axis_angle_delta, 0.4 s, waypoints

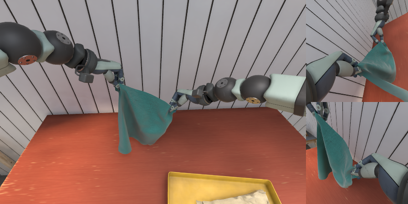R 518 -91 1158, -17 60 -78, 96 26 0, 0, tips 14 37 105, 18 43 106, 4 36 104, -10 39 102. L 531 84 1255, 3 -18 -98, -70 70 -15, 0, tips 11 -40 104, 18 -42 105, 3 -41 106, -11 -38 102. Base. Head -3 42. Camera 138 -5 1541, 74 -4 -67, -5 -100 0

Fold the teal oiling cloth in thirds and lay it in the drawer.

right position: -0.3 -1.1 2.4; rotation: -0.77 -0.54 -0.34 8.1; gripper: 0.0; thumb: 0.5 4.1 -2.8; index: -0.4 -2.7 -1.6; middle: 0.2 -1.0 -0.7; ring: 0.0 0.1 0.0
left position: -0.7 0.6 -1.1; rotation: -0.34 0.20 0.92 13.0; thumb: 0.8 -3.7 -2.6; index: -0.3 2.4 -1.4; middle: 0.1 1.4 -0.9; ring: 0.0 0.0 0.0
base: 0.0 0.0 0.0
head: -0.1 0.0
